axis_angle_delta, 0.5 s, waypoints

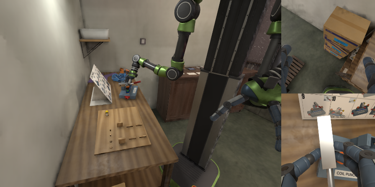R 239 -629 166, 26 -47 -84, -51 -81 30, 17, tips 0 -18 144, 12 16 146, -12 16 146. L 502 240 382, 64 0 -77, 0 -100 0, 126, tips 0 75 145, 12 -74 147, -12 -74 147. Base. Camera 889 239 618, -62 -64 -45, -73 69 2

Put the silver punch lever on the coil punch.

right position: -9.3 -8.1 1.5; rotation: 0.59 -0.44 -0.68 21.2; gripper: 0.3; thumb: 0.0 2.6 -1.2; index: 0.0 -2.3 -1.2; middle: 0.0 -2.3 -1.2
left position: 0.0 -0.1 0.0
